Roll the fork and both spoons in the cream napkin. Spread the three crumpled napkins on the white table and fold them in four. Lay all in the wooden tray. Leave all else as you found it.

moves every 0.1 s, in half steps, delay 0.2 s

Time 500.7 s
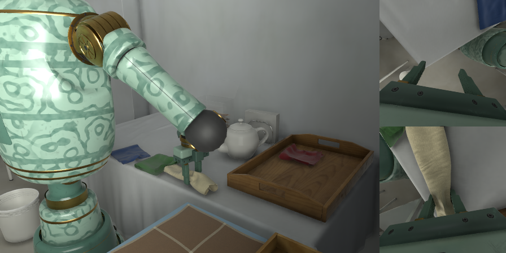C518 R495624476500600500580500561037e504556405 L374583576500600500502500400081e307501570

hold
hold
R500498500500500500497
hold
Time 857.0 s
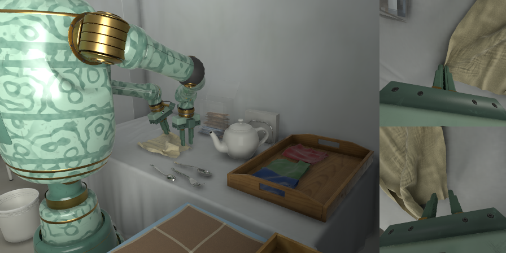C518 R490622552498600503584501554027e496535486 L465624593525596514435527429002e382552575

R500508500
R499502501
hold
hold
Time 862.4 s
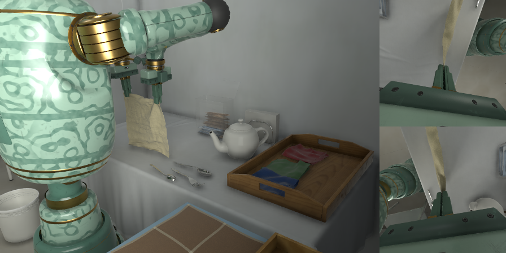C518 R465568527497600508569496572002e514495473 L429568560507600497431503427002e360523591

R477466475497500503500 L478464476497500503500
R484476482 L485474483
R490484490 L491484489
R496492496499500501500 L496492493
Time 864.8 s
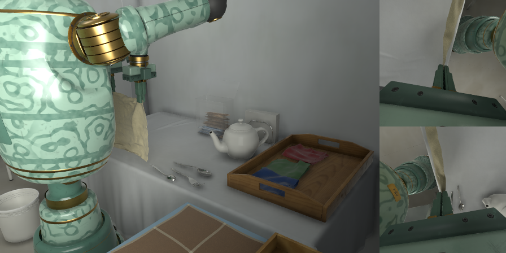C518 R452564514495600505569500572002e512488473 L417565547505600495431500428002e356518592

R503524503 L503524503
R509522508 L509522508
R514520514 L514520514
R519520518 L519520521
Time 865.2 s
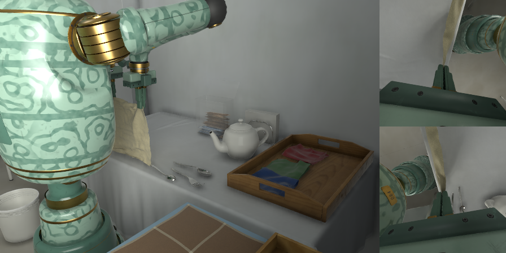C518 R452570514495600505569500572002e512492475 L417570547505600495431499428002e355522591

R522520521 L520520522
R522522524 L522522524
R520522522 L522522521
R520524522 L522524521
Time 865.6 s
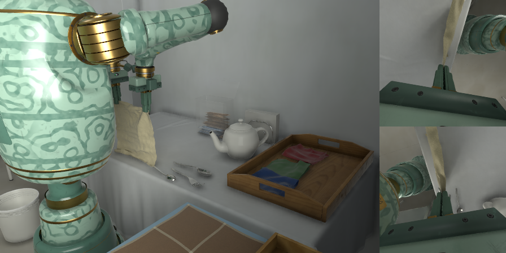C518 R456574518495600505569500572002e513496474 L421575552504600495431499428002e356525590

R520526522 L520526522
R520528522 L520526522
R522528524 L522526524
R523528522 L522528524
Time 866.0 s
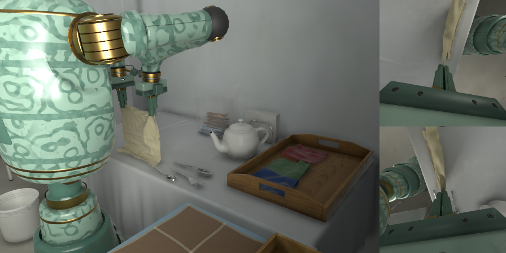C518 R461580523495600505569500572002e514501475 L426580556504600495431499428002e357529589

R523528522 L522530524
R522530524 L522530524e508526491
R522530524 L523528525
R523530525 L523528525
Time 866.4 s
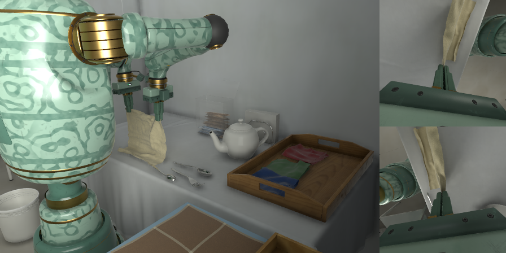C518 R466586528494600505569501572002e514506475 L431587562504600495431499428002e360533588

R523528525 L525530524
R523530525501500499500 L523532525501500499500
R525532526503498497500 L523530525503500497500
R525532526506498497500 L525530526504500496500
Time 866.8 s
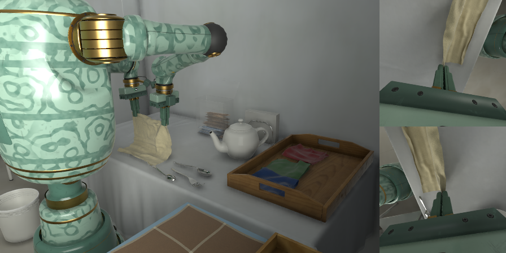C518 R471593534495600505569500572002e513512476 L436594567504600495431499428002e363537586

R525530524506500497500 L525532526506500494500
R525532524504502496500 L526532525506500494500
R525532526506500494500 L523532525504498496500
R523532528506500494500 L525530526504498496500
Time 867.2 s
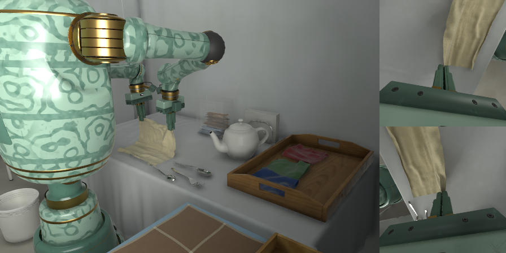C518 R476600539497600507569497573002e511517477 L441601573507600497431503428002e365541584

R523530525506500497500 L525528526506500494500
R523528525506500497500 L525528524506500494500
R523526525504500496500 L523528525504500496500
R523526525504500496500 L523526525504500496500
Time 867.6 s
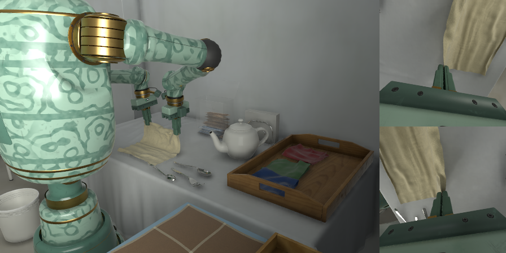C518 R482607545499599510569493572002e509523479 L447607578510600500431507428002e369545582

R525526524506500494500 L523524525504500496500
R523524525 L525524524506500494500
R523522525506502497500 L523524525
R522522524506502497500 L522522524504500496500
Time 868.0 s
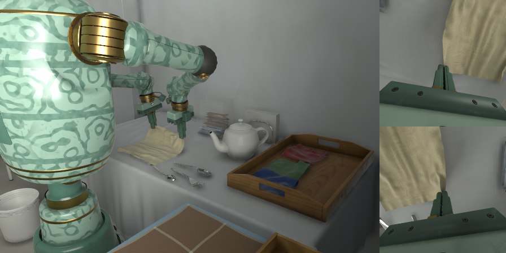C518 R487613550503599513568489572002e506528481 L452613584513599503432511428002e373548580

R519522521504500496500 L519518521504500496500
R519518518504500496500 L517518517504498496500
R513518515 L516518515
R513518515503500497500 L514518514503500497500
